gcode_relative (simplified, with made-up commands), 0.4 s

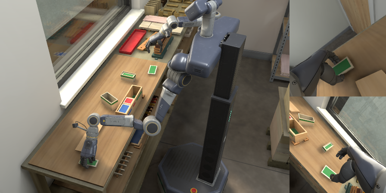R 444 -219 1030, 0 0 -100, 91 42 0, 63, tips 15 8 124, 23 86 125, 6 85 125, -10 40 66, -21 39 60. L 398 646 829, 0 1 -100, 24 -97 -1, 41, tips 15 -18 124, 24 -74 125, 6 -74 125, -9 -40 61, -21 -40 55. Base. Camera -362 1368 2117, 37 -67 -64, -88 -48 -2

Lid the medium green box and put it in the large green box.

T2 G91 G1 X1.2 Y-4.9 Z24.6 A-0.1 B0.1 C-1.0 S26.2
T2 M100 (ring) 0.1 -0.8 -2.0
T2 M100 (little) -0.4 -1.3 -2.3
